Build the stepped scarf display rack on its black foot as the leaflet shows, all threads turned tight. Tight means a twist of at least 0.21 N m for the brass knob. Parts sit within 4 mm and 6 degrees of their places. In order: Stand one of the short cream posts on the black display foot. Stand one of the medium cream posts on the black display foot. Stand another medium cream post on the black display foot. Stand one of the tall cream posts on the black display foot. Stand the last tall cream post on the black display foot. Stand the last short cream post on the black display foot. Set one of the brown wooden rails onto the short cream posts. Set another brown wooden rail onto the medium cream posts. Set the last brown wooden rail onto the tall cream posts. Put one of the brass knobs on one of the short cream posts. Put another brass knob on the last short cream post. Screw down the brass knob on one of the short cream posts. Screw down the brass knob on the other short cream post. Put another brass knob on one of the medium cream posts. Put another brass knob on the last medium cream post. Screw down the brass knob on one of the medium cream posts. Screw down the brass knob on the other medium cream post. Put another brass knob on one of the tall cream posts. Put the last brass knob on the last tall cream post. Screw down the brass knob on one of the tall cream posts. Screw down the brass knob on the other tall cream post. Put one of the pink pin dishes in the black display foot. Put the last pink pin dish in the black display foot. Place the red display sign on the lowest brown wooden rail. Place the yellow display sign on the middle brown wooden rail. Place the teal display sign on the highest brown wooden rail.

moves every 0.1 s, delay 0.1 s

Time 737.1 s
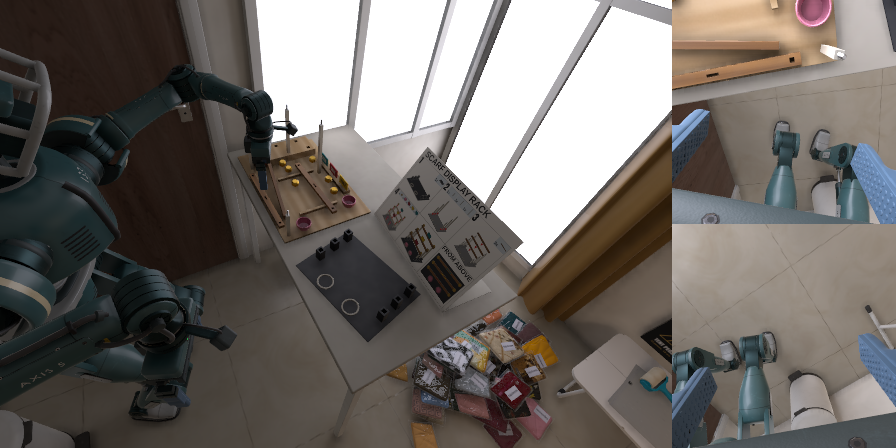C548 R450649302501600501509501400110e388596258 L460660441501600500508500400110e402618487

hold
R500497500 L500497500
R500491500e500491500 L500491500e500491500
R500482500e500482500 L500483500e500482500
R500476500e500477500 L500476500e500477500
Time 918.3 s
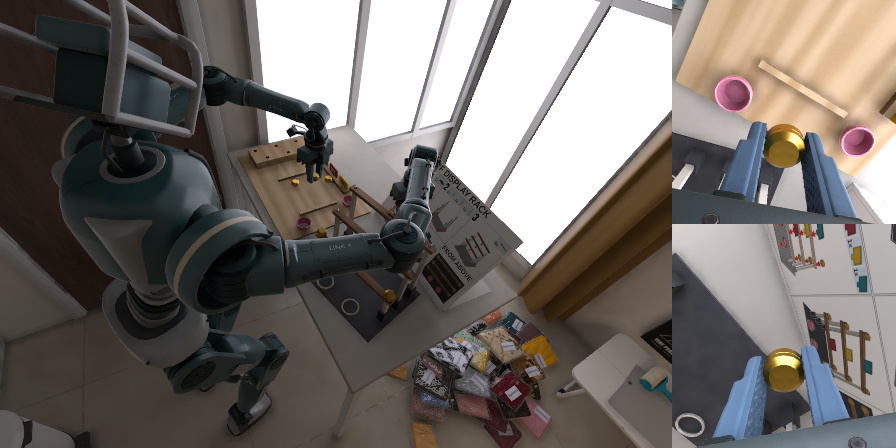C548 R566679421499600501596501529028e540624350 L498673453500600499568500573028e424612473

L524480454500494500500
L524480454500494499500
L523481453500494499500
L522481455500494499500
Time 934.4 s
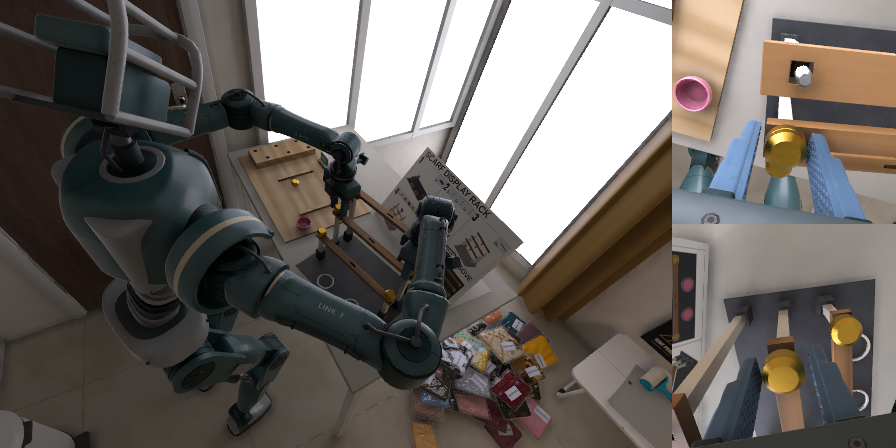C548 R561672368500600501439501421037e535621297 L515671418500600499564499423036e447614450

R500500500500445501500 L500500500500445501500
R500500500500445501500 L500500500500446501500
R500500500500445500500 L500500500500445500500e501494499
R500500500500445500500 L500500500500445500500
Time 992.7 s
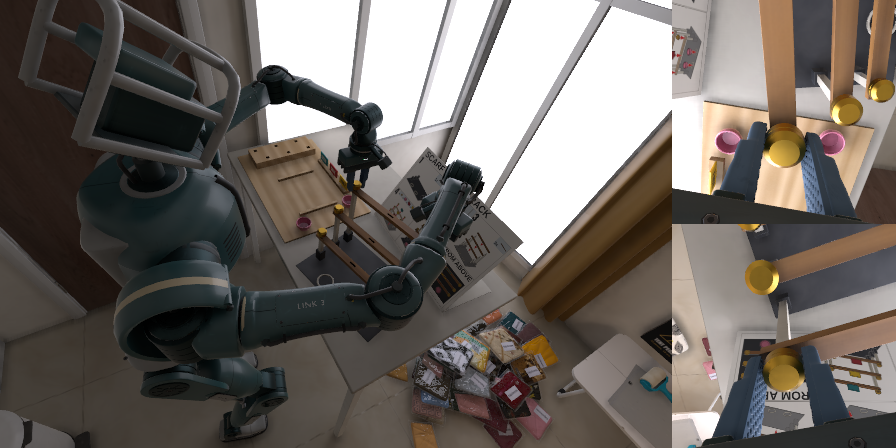C548 R572657378499600501449498586028e530614316 L527657428501600500406501467028e467608474

R500500500500555500500 L500500500500554500500
R500500500500554500500 L500500500500554500500
R500500500500554500500 L500500500500555500500
R500500500500555500500e500499500 L500500500500556500500
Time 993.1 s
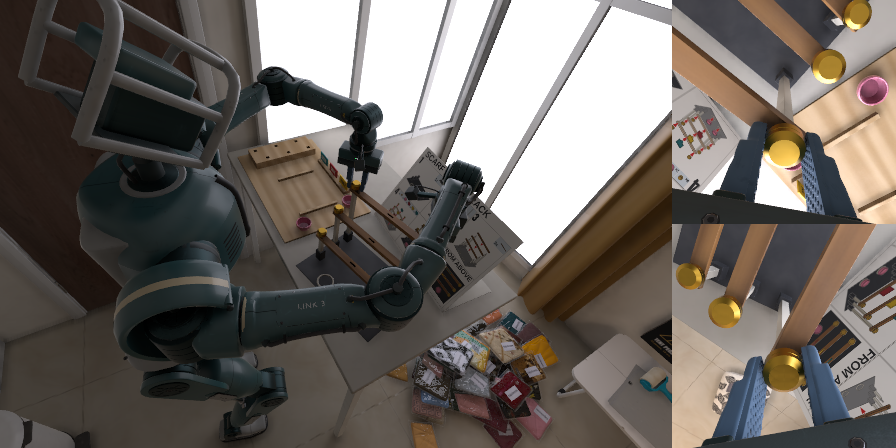C548 R572657378499600502527498596028e531615316 L527657428501600499411501546028e467609474

R500500500500555500500 L500500500500555500500
R500500500500556500500 L499500500500555500500
R500500500500555500500 L499500500500555500500
R499500500500555500500e500498501 L500500500500555500500e499499501
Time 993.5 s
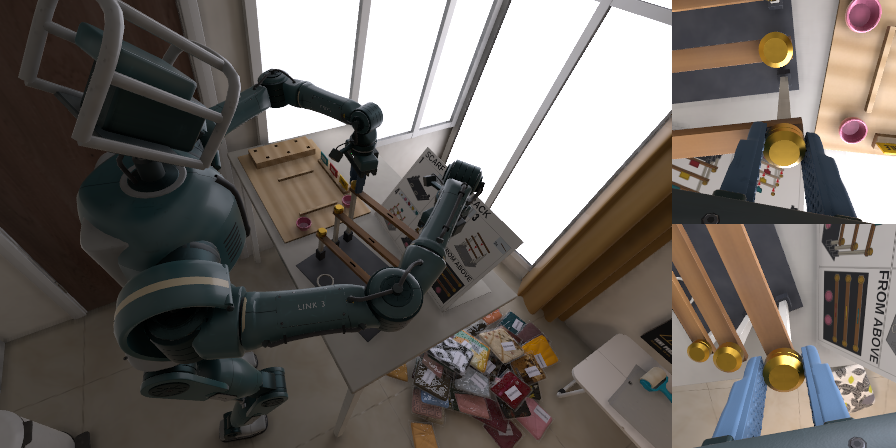C548 R572657378500600502589500545028e531615316 L527657428501600499473501596028e467611474

R499499500500555500500 L500500500500555500500
R500499500500555500500 L500500500500555500500
R500499500500555501500 L500500500500555500500
R500499501500555500500e499499500 L500499500500555500500
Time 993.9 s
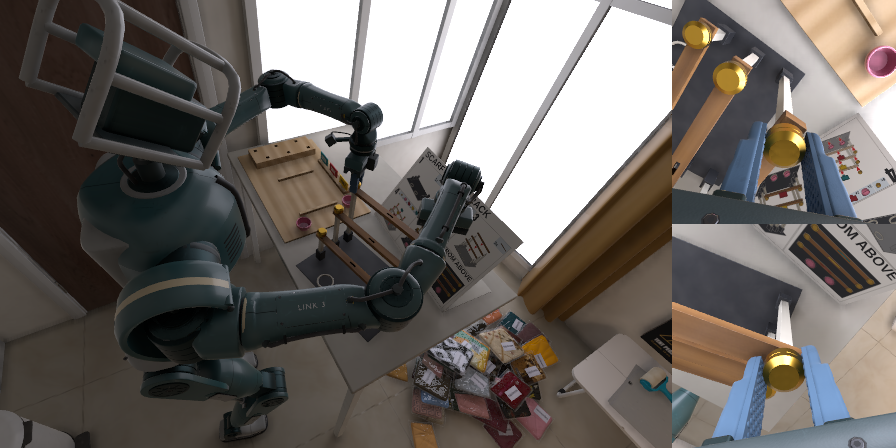C548 R572657378500600501594501466028e531615316 L527657428501600499552500585028e468611474

R499499501500555500500 L500499500500555500500
R499499500500555500500 L499499500500555500500
R500499500501556500500 L499499500500556500500
R500499500501555500500e500500499 L500499500500555500500
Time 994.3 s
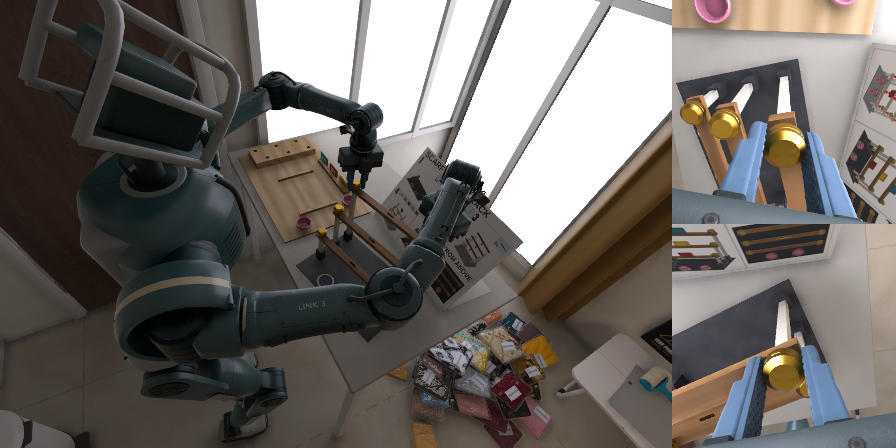C548 R572658378500600501538501408028e530616317 L527657428500600499598500519028e468613474

R500499500501555500500 L500499500500555500500
R499499501501554500500 L500499500500555500500
R500499501501555500500 L500499500500555500500
R500499501500555500500e500499500 L500499500500555500500e499500500
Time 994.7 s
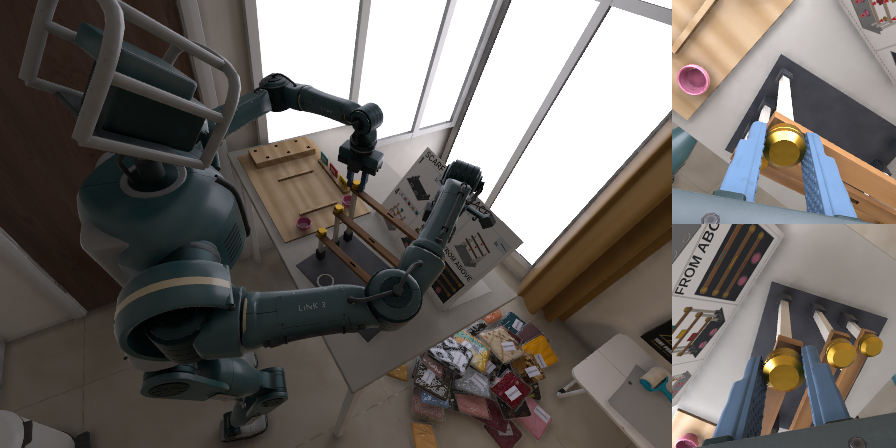C548 R572658378500600501459501409028e531616317 L527657428500600500581500441028e468614474

R500499500501555500500 L500499500500555500500
R499499500501555499500 L500499500500555500500
R500499500500555499500 L500499500500555500500
R500499500500555500500e500500501 L499499500500555500500
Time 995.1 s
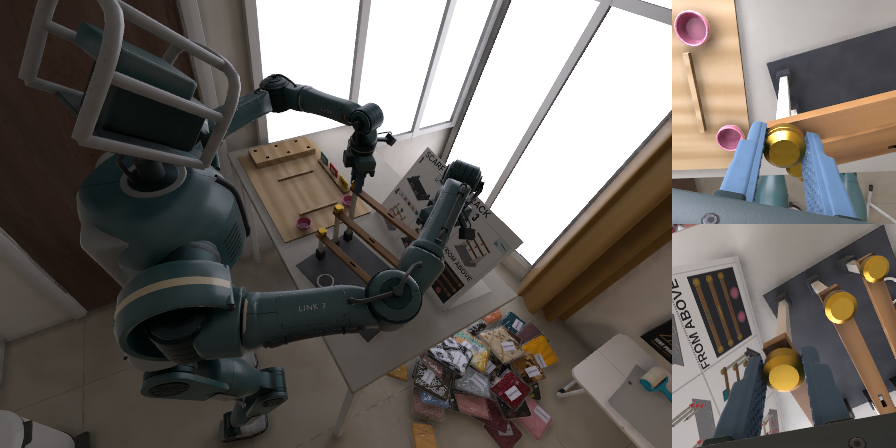C548 R572658378500600501405500468028e531617317 L527657428500600500512500401028e468614474

R500499500500552500510 L499499500500551500510
R500499500500532500508 L500499500500532500509
R500500500500512500500 L500500500500512500500
R500501500
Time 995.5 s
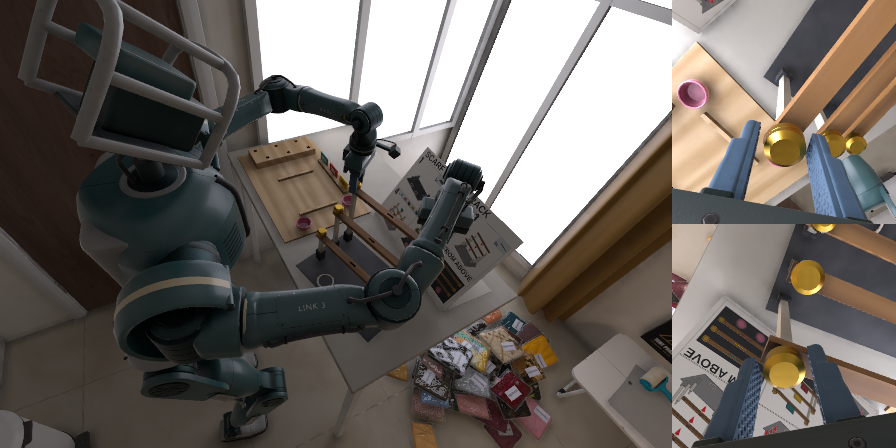C548 R572657378499600501404499527036e530617317 L527656428501600500455500411037e468615474

R500501500500496500500 L500501500500497500500
R500500500500477500500 L500500500500482500500
R500500500500457500500e500496498 L500500500500467500500e498496501
R500500500500447500500 L500500500500460500500
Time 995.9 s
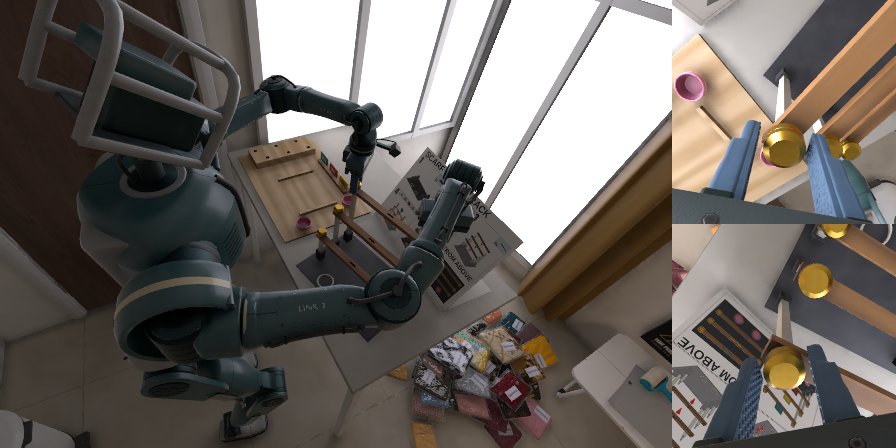C548 R572657378499600501400499505036e530617317 L527657428501600500471500404037e468615474

R500500500500445500500 L500500500500458500500
R500500500500445500500 L500500500500458500500
R500500500500445500500 L500500500500459500500
R500500500500446500500e499497497 L500500500500459500500
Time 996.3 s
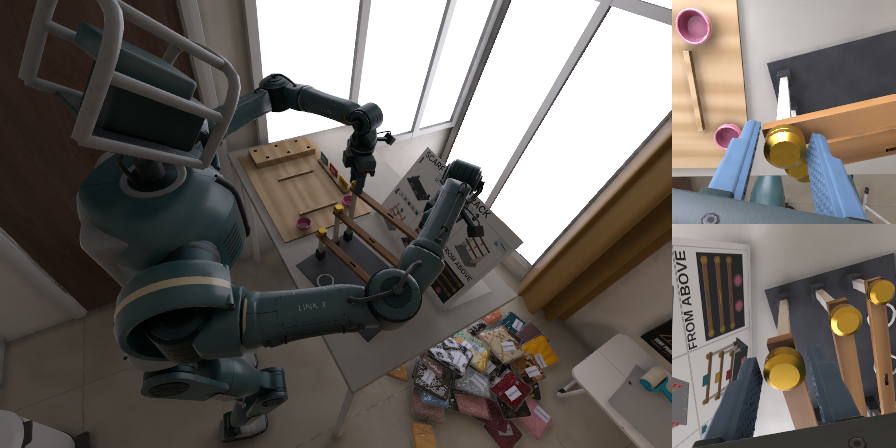C548 R572657378500600501428501430036e531617317 L527657428501600500532500405037e468614474

R500500500500446500500 L500500500500458500500
R500499500500446500500 L500500500500458500500
R500500500500446500500 L500500500500459500500e498494501
R500501500500445500500 L500500500500459500500
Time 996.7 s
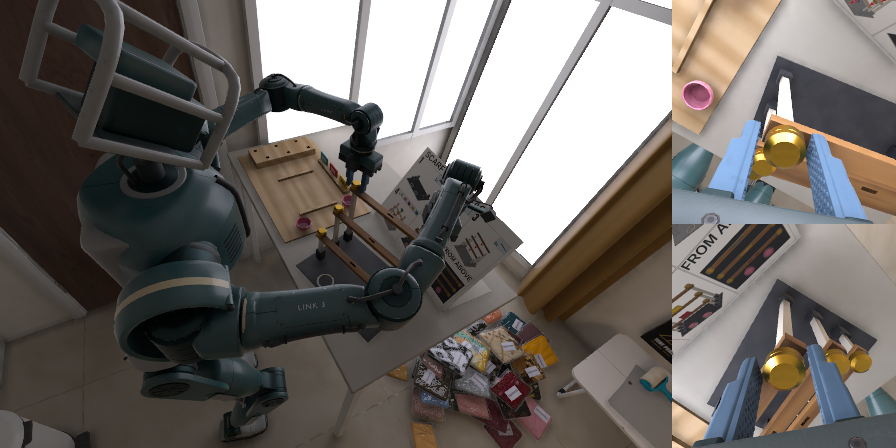C548 R572657378500600502501502400036e531616317 L527657428500600500581500442037e468614474

R500500499500445500500 L500499500500458500500
R500500500500445500500e500496499 L500500499500458500500
R500500500499445500500 L500500500500458500500
R500500500499446500500 L500500500500459499500
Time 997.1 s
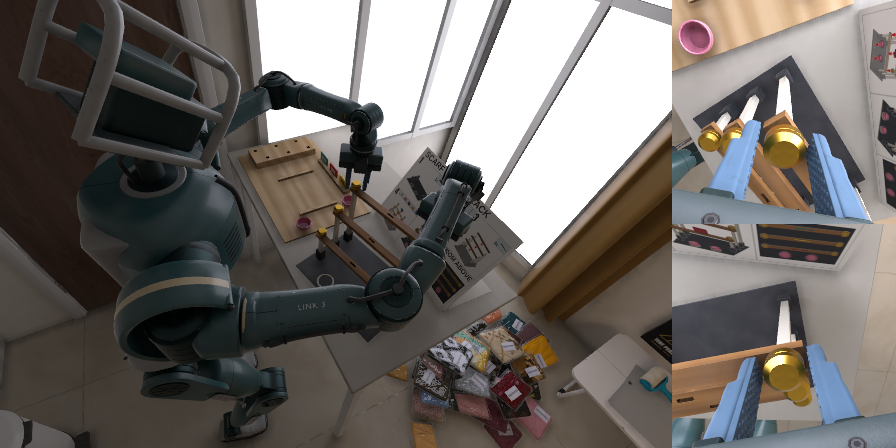C548 R572657378500600502574502433036e531615316 L527657428500600500600500501037e468612474

R500500500500446500500 L499500500500459500500
R500500500500445500500 L500500500500458500500
R500500499500446500500 L500500500500459500500
R500500500500446500500e500498500 L500500500500459500500
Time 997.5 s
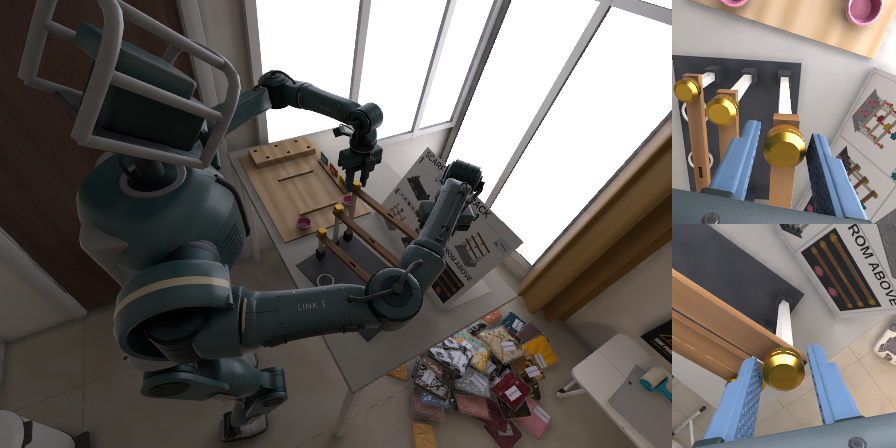C548 R572657378500600501600500508036e531615316 L527657428500600500581500559037e468612474

R500500500500445500500 L500500500500458500500
R500500500500445500500 L500500500500458500500
R500499500500445500500e500498500 L500500500500458500500
R500500500500446500500 L500500500500459500500
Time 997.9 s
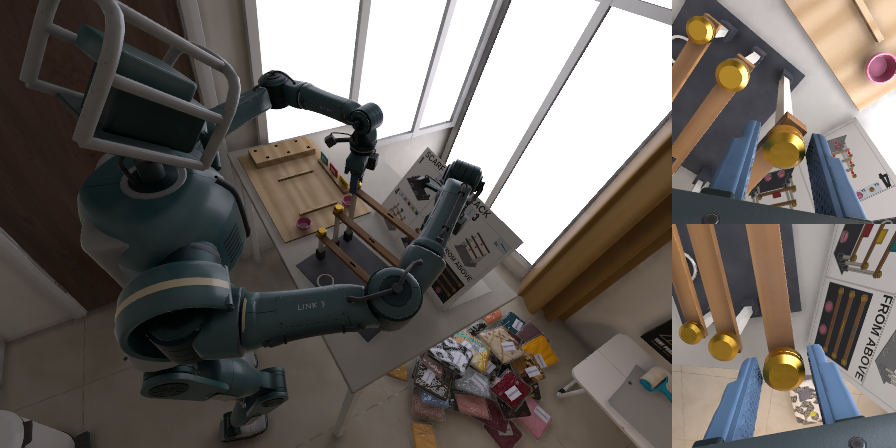C548 R572657378499600502562499579036e530615316 L527657428500600500531500595037e468612474

R500500500500446500500 L500500500500459500500
R500500500500446500500e500498500 L500500500500459500500
R500500500500449500500 L500500500500461500500
R500500500500468500500 L500499500500476500500
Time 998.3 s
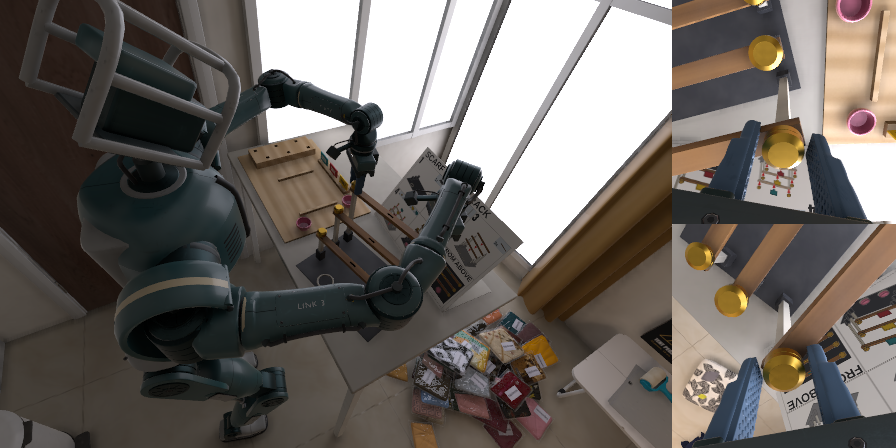C548 R572657378499600501486498599036e530615316 L527657428500600499470501595037e468611474

R500500500500488500500 L500500500500491500500
hold
R500500500500501500464 L500500500500500500463
hold
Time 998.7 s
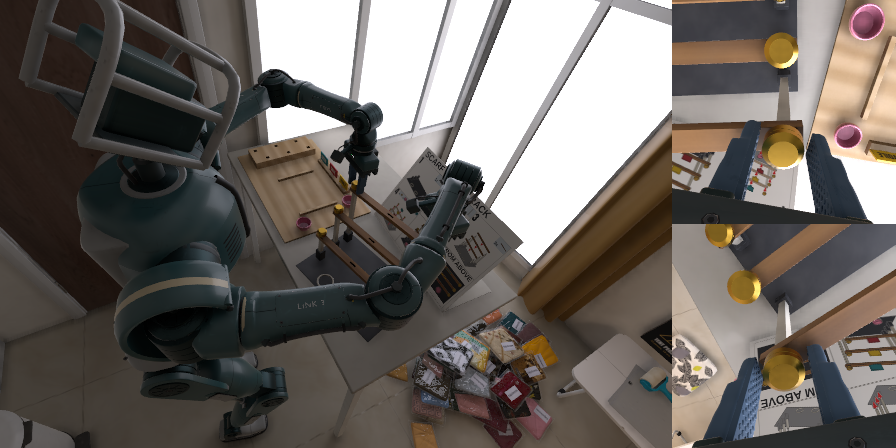C548 R572657378499600501467498594036e530615316 L527657428500600499456501590037e468611474

hold
hold
R500500500500503500500 L500500500500503500500
R500500500500522500500 L500500500500516500500e501497499
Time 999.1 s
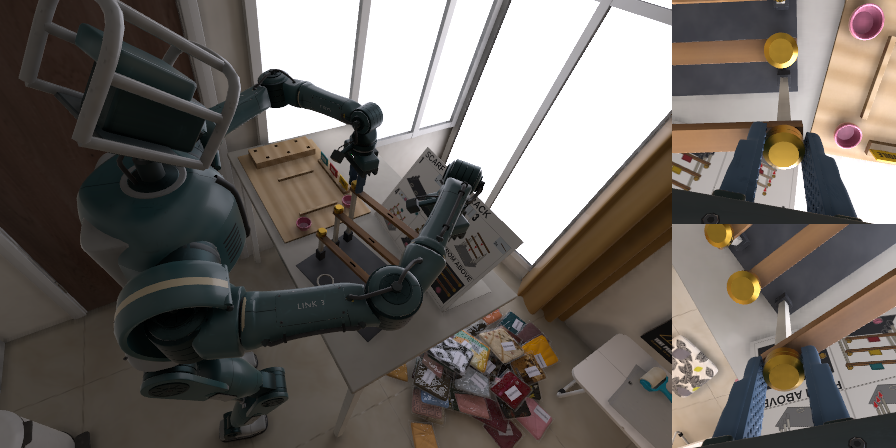C548 R572657378499600501468498595028e530615316 L527657428500600499457501590028e468611474

R500500500500542500500 L500500500500529500500
R500500500500551500500 L500500500500534500500
R500500500500553500500e500500500 L500500500500536499500
R500500500500552500500 L500500500500536499500
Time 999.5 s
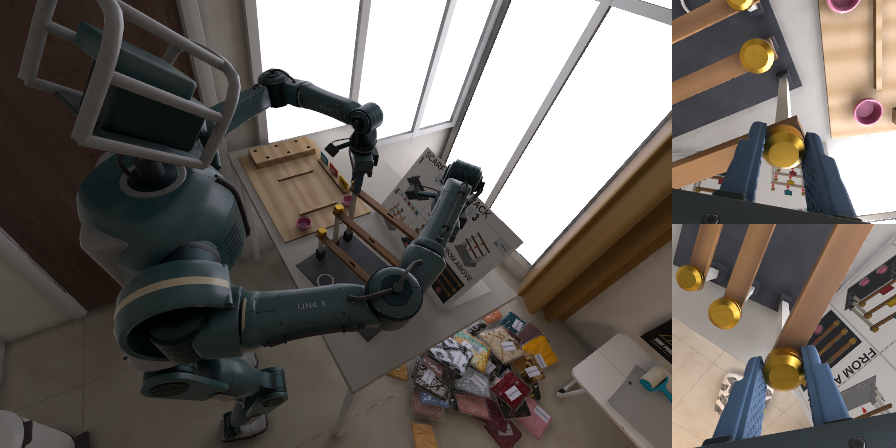C548 R572657378499600502529499596028e531615316 L527657428500600499497501600028e468611474

R500500500500552500500 L500500500500536500500
R500500500500553500500e500497499 L501500500500536500500
R500500500500553500500 L500500500500536500500
R500500500500553500500 L500500500500536500500
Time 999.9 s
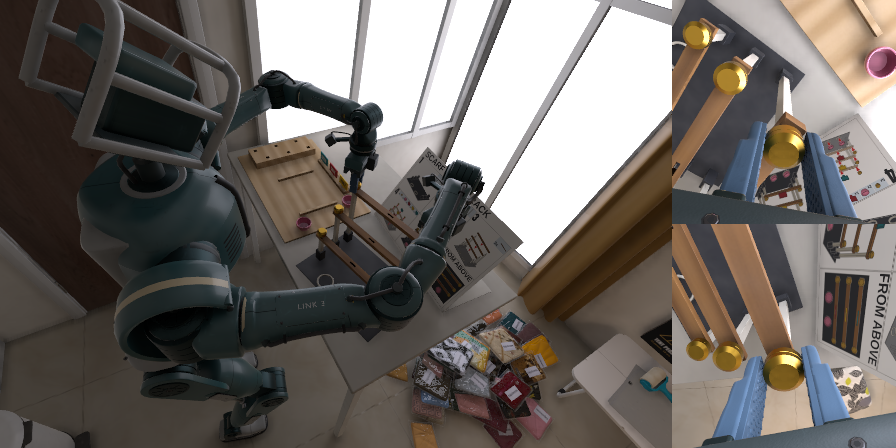C548 R572657378500600502588499548028e531615316 L527657428500600499549500587028e468612474

R500500500500553500500 L500500500500536500500
R500500500500553500500 L500500500500536500500
R500500500500553500500 L500500500500536500500
R500500500500554501500e500499502 L500500500500536500500
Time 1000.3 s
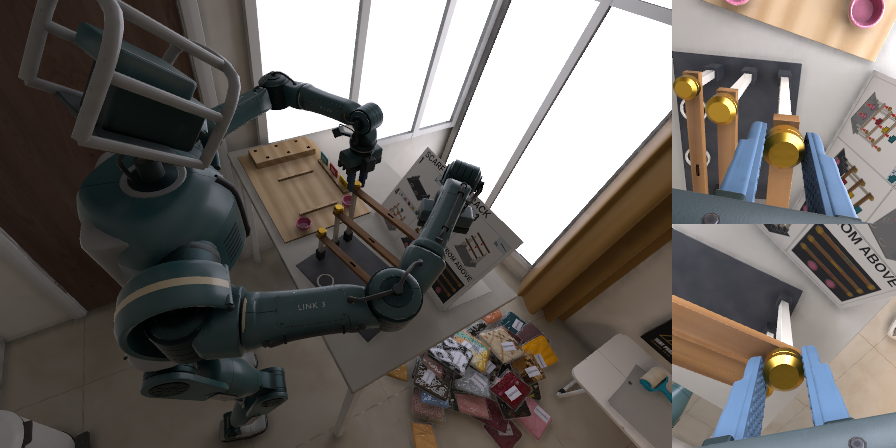C548 R572657378500600502596500471028e531615316 L527657428500600500587500549028e468612474

R499500500500553501500 L500500500500536500500
R499500500500553500500 L500500500500537500500
R499500500500553500500 L500500500500536500500
R500500500501553501500e500499500 L500500500500536500500e500498500
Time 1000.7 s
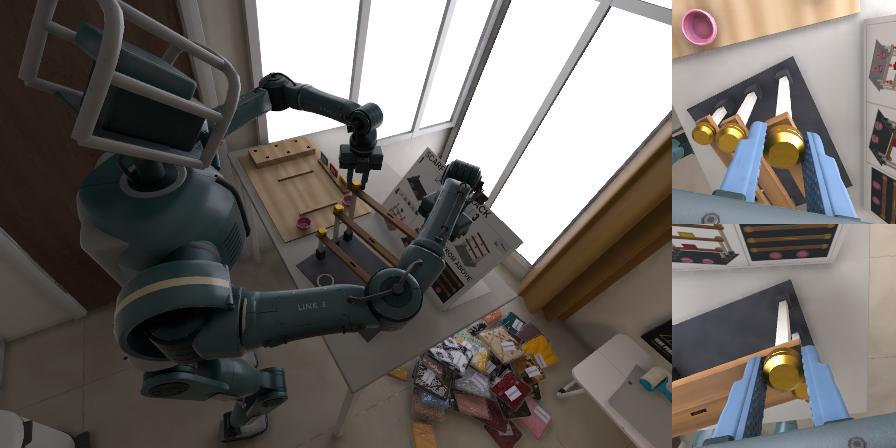C548 R572657378500600501547501411028e531616316 L527657428500600500600500497028e468613474

R500499500501553500500 L500500500500536500500
R500499501501553500500 L500500500500536500500
R500499501500549500500 L500500500500534500500
R500499501500531500500 L500500500500521500500
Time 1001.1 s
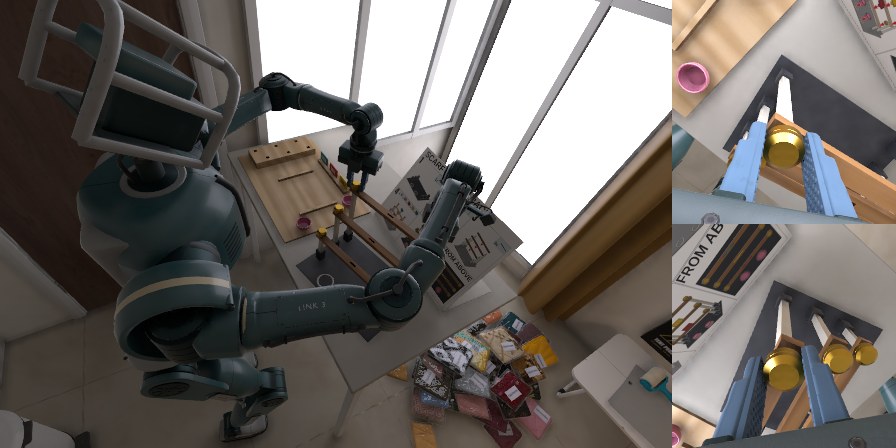C548 R572657378500600501470501405028e531616317 L527657428500600500585500447028e468613474

L499500499500508500500
hold
R500499501501501500500
hold
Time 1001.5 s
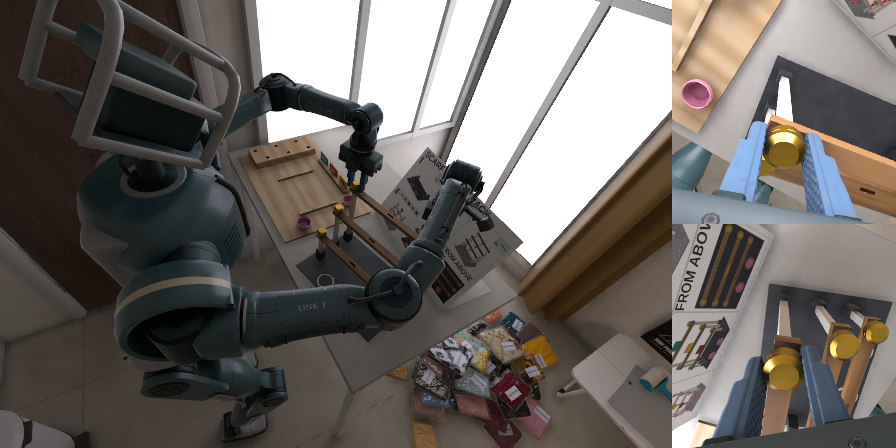C548 R572657378499600501454501411028e531616317 L527657428501600500578499437028e468614474

hold
R500499501500523500500e499498499 L500500500500523500500
R500499501500546499500 L500500500500547500500
R500499501500555499500 L499500500500556500500
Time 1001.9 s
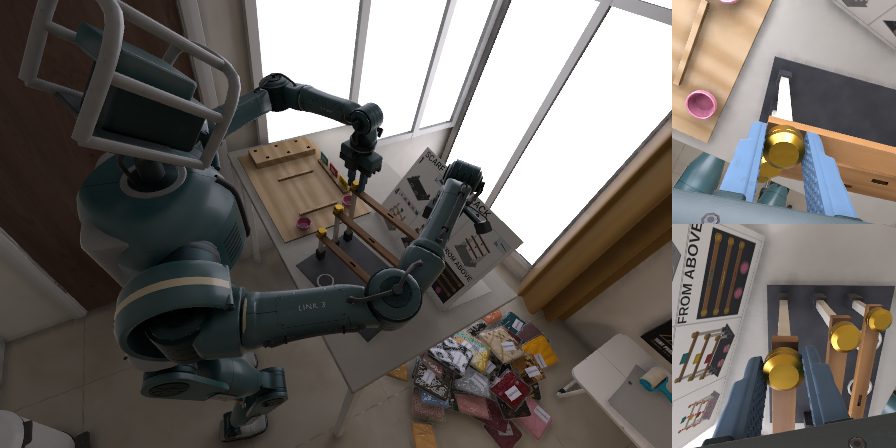C548 R572657378499600501434500425028e531616317 L527657428501600500562499421028e468614474

R500499500500553500513 L499500500500553500510
R500499500500534500500e500497500 L500500500500533500508
R500500500500513500500 L500500500500513500500
hold
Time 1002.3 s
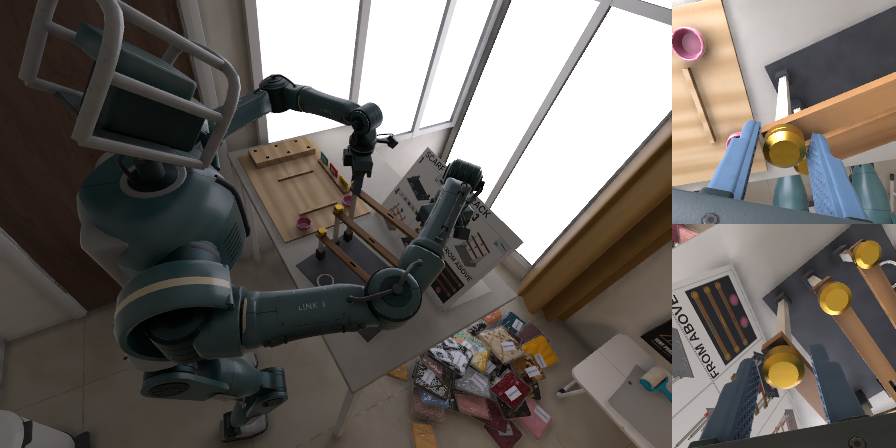C548 R572657378499600501403500474041e530616317 L527657428501600499506499400036e468615474

R500499500 L500497500
R500487499 L499486500500498500500
R498475497500498500500 L498476501500496500531
R492470488500493500500 L496478501500491501500
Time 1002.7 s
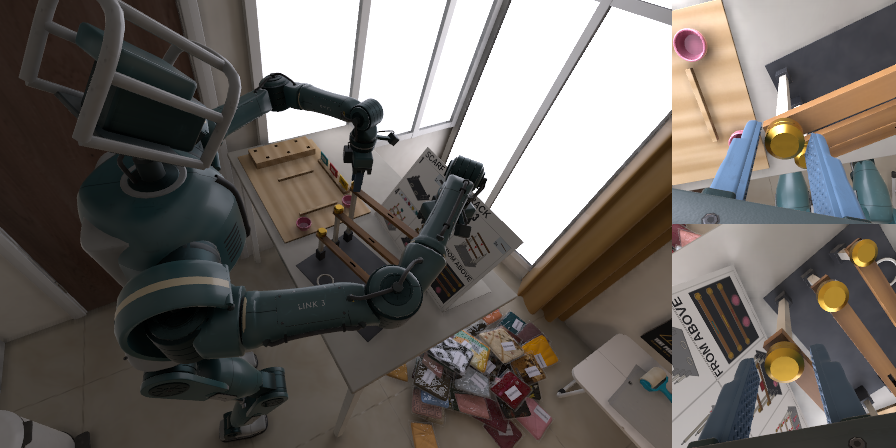C548 R572653378499600501403500475041e530615317 L527653428501600499506499400036e468614474

R488471479500487499500e501486474 L494487502500485501500
R486477473500484499500e500481466 L493494502500481501500e494494504
R485481472500483500500e498480465 L492496503500481501500
R484483472500483501500e496483467 L491498502500481501500
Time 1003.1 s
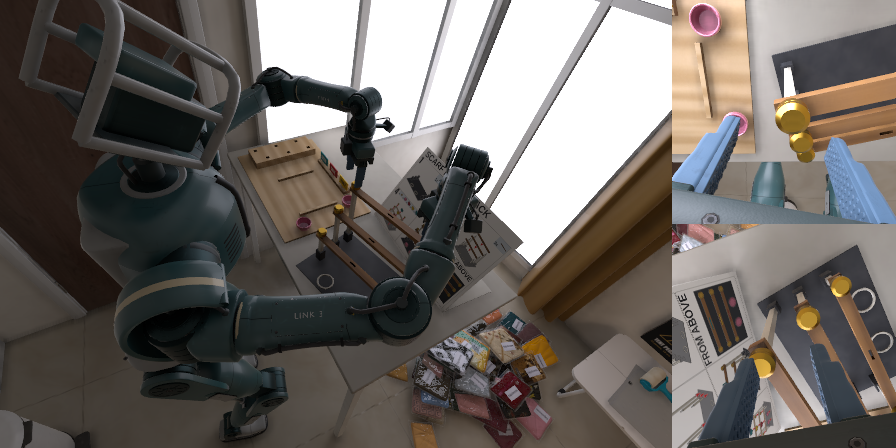C548 R567642369501600502410501457041e531608307 L524647429500600499529499404067e467610475

R484484472499482501500e494484469 L492499502500481500500
R485485472499482501500e492485469 L492499502500482500500
R485484472500483501500e491484470 L492499503499482501500
R484484473500483501500e489485471 L492500503499481501500
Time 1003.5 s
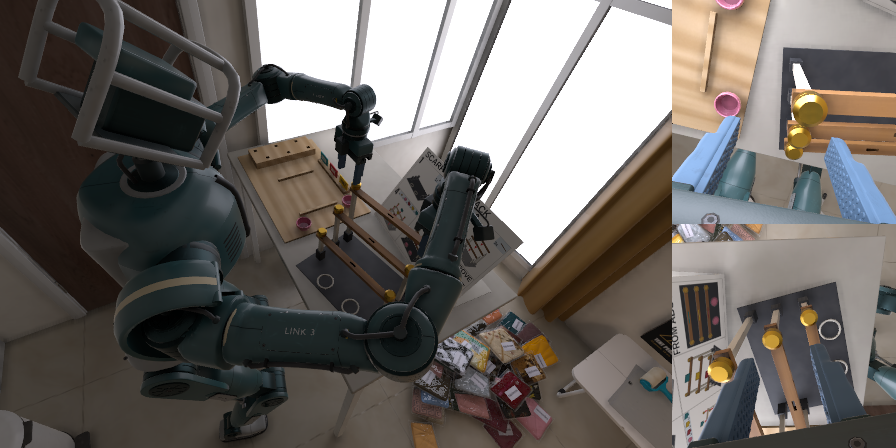C548 R560635357500600502424501434041e528601293 L520647430500600499554499416067e464609477

R484484473500483500500e488485472 L492500502500481501500
R485484473500483500500e487487473 L492500502500482500500
R486485474500484501500e486487476 L492500502500482500500
R488489479499487501500e489491482 L492500502499481501500
